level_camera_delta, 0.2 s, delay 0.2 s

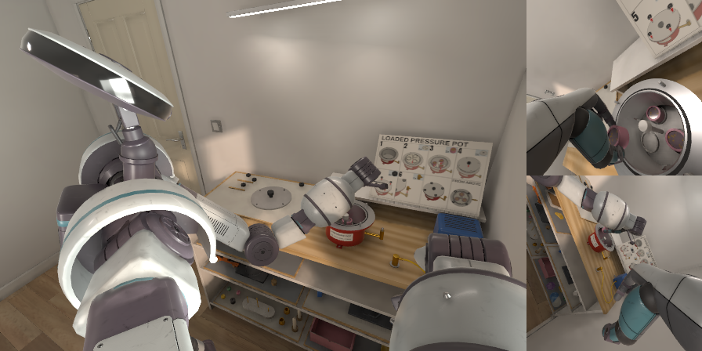R 338 503 356, 46 89 -6, 11 1 99, 34, tips 21 21 153, 21 96 155, 9 54 93. L 249 658 923, -36 93 -1, 3 0 -100, 25, tips 20 -25 153, 23 -86 155, 9 -55 80. Base. Camera 1640, -5 46 88, 100 10 0

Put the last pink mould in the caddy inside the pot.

R500500500t500500500i500500500m500500499 L502533502500500500485t500493499i501507499m500500501 B500500500
